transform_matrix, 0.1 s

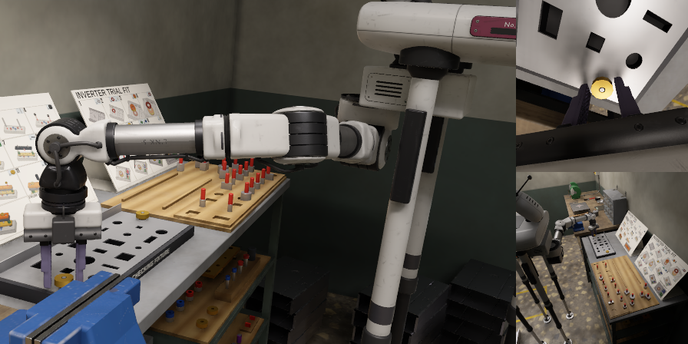R 551 572 902, 0 0 -100, -68 -73 0, 36. Camera -30 1107 1294, 42 -87 -25, -89 -45 9
matrix: 0.730 -0.684 0.003 0.551 -0.684 -0.730 0.003 0.572 0.000 -0.004 -1.000 0.902; gripper: 0.036

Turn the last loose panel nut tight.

matrix: 0.729 -0.684 0.003 0.551 -0.684 -0.729 0.003 0.572 0.000 -0.004 -1.000 0.902; gripper: 0.000
